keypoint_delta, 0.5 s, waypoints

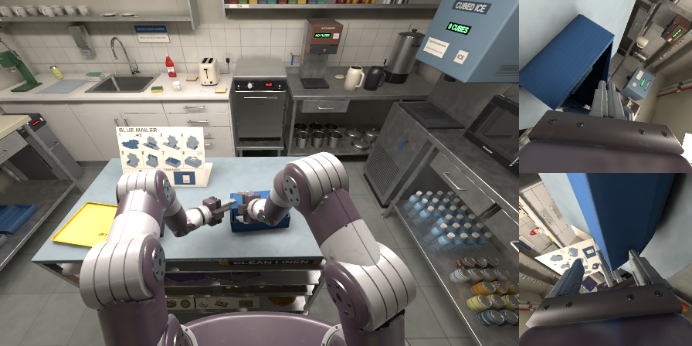R -75 635 487, -51 63 59, 6 70 -71, 82. L -110 664 522, 67 33 66, 0 -90 45, 4. Base. Head 0 43. Camera 1666, 0 69 73, 100 0 0

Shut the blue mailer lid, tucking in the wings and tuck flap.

R500502507500499498499495507 L499501497502503496502495500 B500500500
